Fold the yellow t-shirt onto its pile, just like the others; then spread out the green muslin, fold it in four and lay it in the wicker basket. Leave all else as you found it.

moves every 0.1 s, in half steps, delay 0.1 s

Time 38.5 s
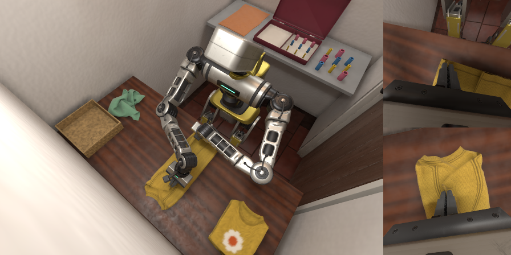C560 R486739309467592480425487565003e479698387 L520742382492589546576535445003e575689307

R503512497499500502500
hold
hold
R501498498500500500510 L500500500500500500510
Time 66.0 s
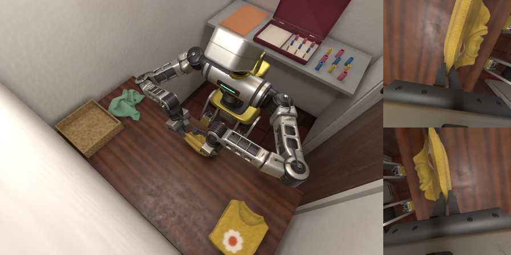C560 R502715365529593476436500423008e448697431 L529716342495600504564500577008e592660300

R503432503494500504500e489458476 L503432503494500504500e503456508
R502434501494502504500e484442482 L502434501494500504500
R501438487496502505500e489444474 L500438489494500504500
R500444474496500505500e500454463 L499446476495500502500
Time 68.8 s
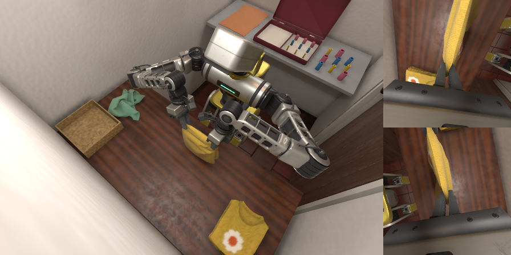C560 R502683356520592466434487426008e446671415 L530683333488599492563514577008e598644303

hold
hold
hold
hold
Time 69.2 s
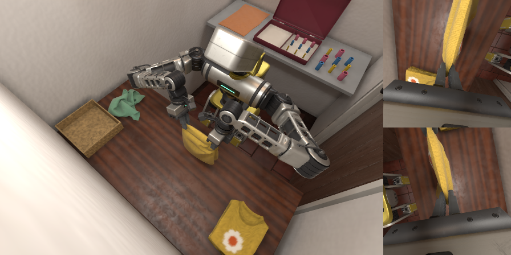C560 R502683356520592466434487426008e446671415 L530683333488599492563514577008e598644303

hold
hold
hold
hold
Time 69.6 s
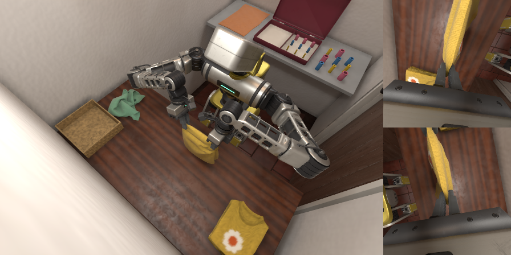C560 R502683356520592466435487426008e446671415 L530683333488599492563514577008e598644303

hold
B500500502
B500500512
B500500527
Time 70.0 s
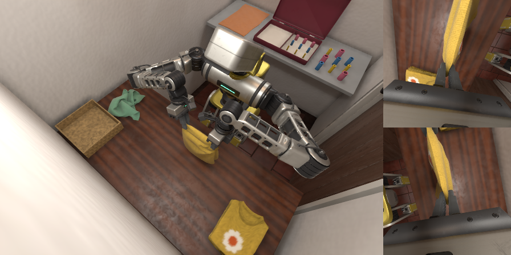C560 R502683356520592466435487425008e446671415 L530683333488599492563514577008e598644303

R503500499 B500500544
L503500499 B500500557
R503500499 B500500565
B500500568
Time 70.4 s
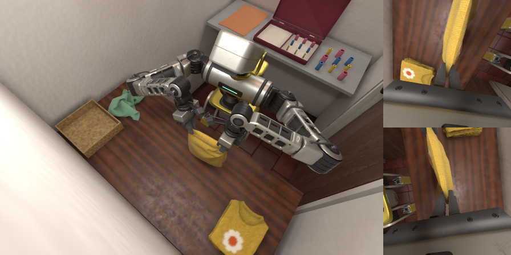C560 R511683349524592469444487418008e447671401 L541683329489599491553514584008e612644308

B500500566
B500500559
L500500500 B500500548
B500500533
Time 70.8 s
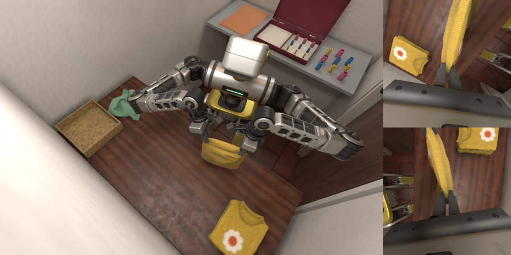C560 R526683339530592474461487409008e453671378 L559683326491599489536514592008e633644319

B500500517
R497500501 L497500501
hold
L498500499
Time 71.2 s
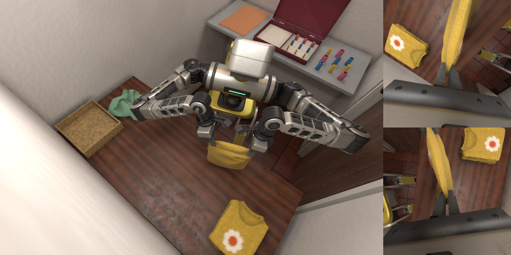C560 R531683337531592476467487407008e456671371 L565683326492599488530514594008e639644323

hold
hold
hold
hold
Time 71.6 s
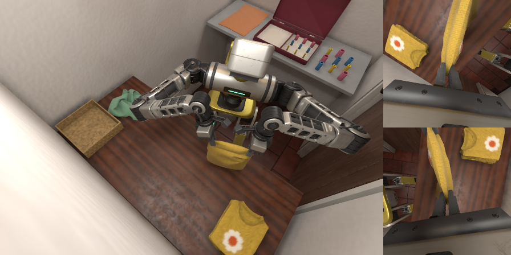C560 R530683337532592476467487407008e456671371 L564683326492599488530514594008e639644323

hold
hold
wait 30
R514500482500504500500 L511500479500504500500
R526498465498508499500 L521498455498508499500
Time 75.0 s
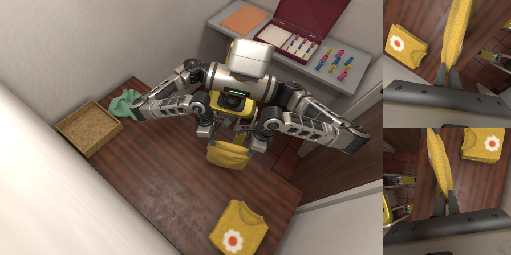C560 R530683337532592476467487407008e456671371 L564683326492599488530514594008e639644323

R533498458498510499500 L528498445498508499500
R533498458498510499500 L526500448498508499500
R531498459498510499500 L524500449496510498500
R531500459498510499500 L525498447496510498500
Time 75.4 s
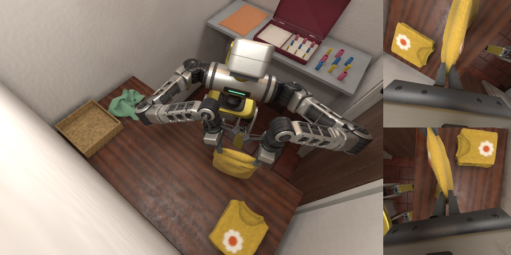C560 R537682329530591473460486409008e462670365 L569682316491599488536515592008e644647324

R531498459496510498500 L526498448499508497500
R532498459496510498500 L526500448498508499500
R532498459498510499500 L525500447496510498500
R531498459498510499500 L525498446496510498500
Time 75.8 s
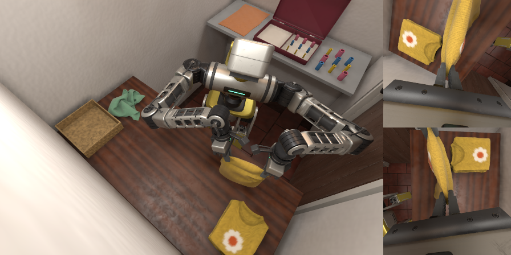C560 R544682319529591469453485413008e470668360 L576682303492599487544516588008e647649325

R531498459498510499500 L525498447498510499500
R531500459498510499500 L526498448498510499500
R531500459498510499500 L526498448496510498500
R531498459496512498500 L526498448496510498500
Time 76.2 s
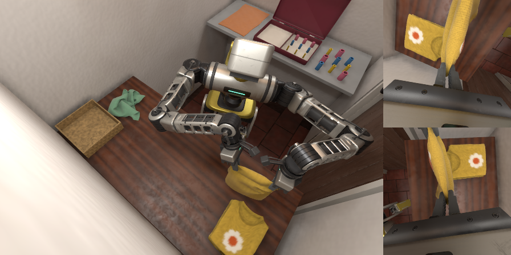C560 R551682309526591467446485417008e478666356 L581682291491599486551516585008e649651325

R531498459496512498500 L525498447496510498500
R531498459497510501500 L525498447498510499500
R532498459498510499500 L525500447499510497500
R532498459496510498500 L526500448497510497500
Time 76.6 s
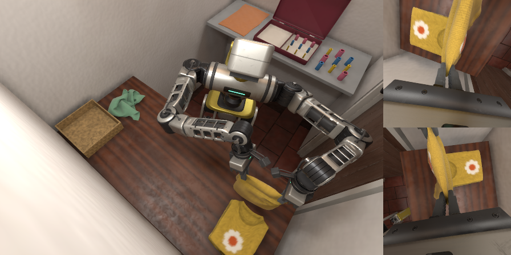C560 R557682302524590464441484421008e486663352 L586682281491599485556517581008e648652325

R531498459496510498500 L525498447496510498500
R527498462498510499500 L522498453496508498500
R517500477 L514500471498506499500
L505500489
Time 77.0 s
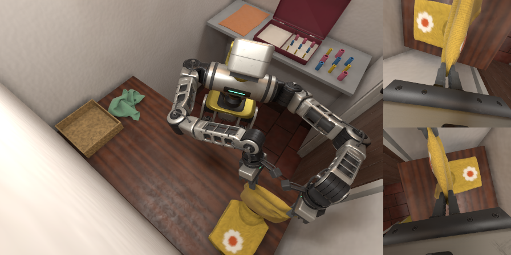C560 R564682292522589461434484426008e496661350 L592682269492598485562517576008e646652324

R500498500
hold
hold
hold
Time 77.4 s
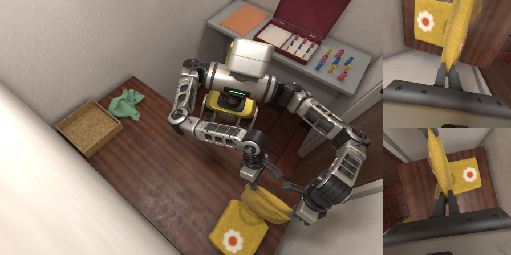C560 R564682292522589460434483426008e497661350 L592682269492598484563517576008e646652324

hold
hold
hold
hold
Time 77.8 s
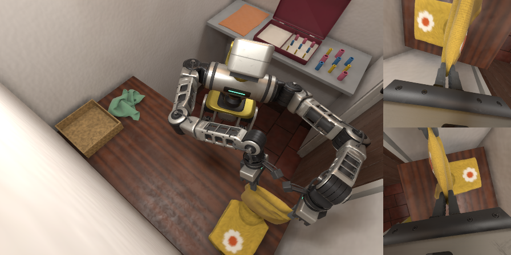C560 R565681292522589460434483426008e497661350 L592681269492598484563517576008e646652324

hold
hold
L500500500500502500500
hold
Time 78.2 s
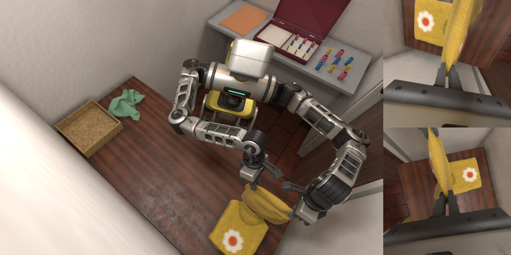C560 R565681292522589460434483426008e497661350 L592681269492598484563517576008e646652324

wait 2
R500502500 L500502500
R497512501497502501500 L497512501497500501500e506498502
R494524499497502503500 L496524500497500503500
R492530499497502503500 L494528499497500503500
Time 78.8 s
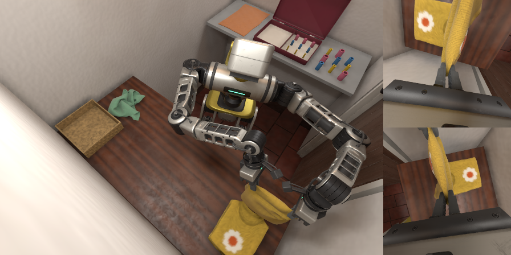C560 R564683292521589460434483427008e497662350 L592683269491598484563518576008e647652324

R492530499497500503500 L493530497497502503500
R485532489497500503500 L485532489494502504500
R479534478497502503500 L479534478493500506500
R475536472497502503500 L475536472493500506500
